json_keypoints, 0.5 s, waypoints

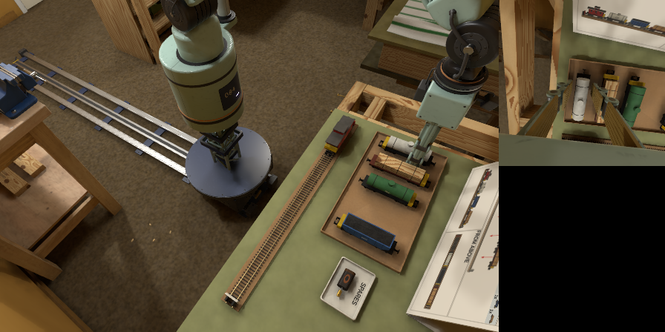R 857 -106 40, 0 0 -100, 2 -100 0, 50. Camera 849 -725 760, -39 41 -82, 82 56 -11
{"arm": {"points": [857.4, -106.2, 159.8, 856.6, -71.2, 39.8, 858.0, -141.1, 39.8]}}

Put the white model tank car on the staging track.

{"arm": {"points": [857.4, -106.2, 159.7, 856.9, -81.8, 39.7, 857.8, -130.6, 39.7]}}
